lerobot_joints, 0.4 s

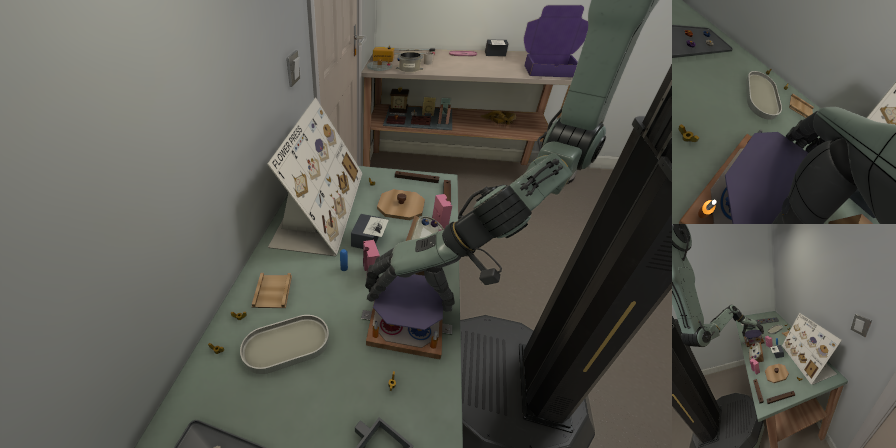R joints -64 -13 110 -33 -77 61, 334 293 78, 3 2 -100, 100 8 3, 115, tips 20 -20 143, 27 131 147, 5 131 147, -16 131 143. Torso joints 787. Base. Camera 299 803 677, 27 -73 -62, -95 -31 -4
{"j1.pos": -64.1, "j2.pos": -12.9, "j3.pos": 110.4, "j4.pos": -33.2, "j5.pos": -77.1, "j6.pos": 61.4, "grip.pos": 100, "thumb_x.pos": 19.5, "thumb_y.pos": -20.0, "thumb_z.pos": 142.8, "index_x.pos": 27.4, "index_y.pos": 131.1, "index_z.pos": 146.7, "middle_x.pos": 5.1, "middle_y.pos": 130.9, "middle_z.pos": 147.4, "ring_x.pos": -15.8, "ring_y.pos": 130.7, "ring_z.pos": 143.0, "t1.pos": 786.8, "forward.pos": 0.0, "left.pos": 0.0, "turn_left.pos": 0.0}

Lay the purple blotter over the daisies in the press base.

{"j1.pos": -64.4, "j2.pos": -12.5, "j3.pos": 104.6, "j4.pos": -34.0, "j5.pos": -72.4, "j6.pos": 65.0, "grip.pos": 100, "thumb_x.pos": 18.5, "thumb_y.pos": -15.8, "thumb_z.pos": 144.0, "index_x.pos": 27.3, "index_y.pos": 124.2, "index_z.pos": 149.2, "middle_x.pos": 5.2, "middle_y.pos": 128.2, "middle_z.pos": 148.0, "ring_x.pos": -16.3, "ring_y.pos": 128.3, "ring_z.pos": 144.2, "t1.pos": 786.8, "forward.pos": 0.0, "left.pos": 0.0, "turn_left.pos": 0.0}
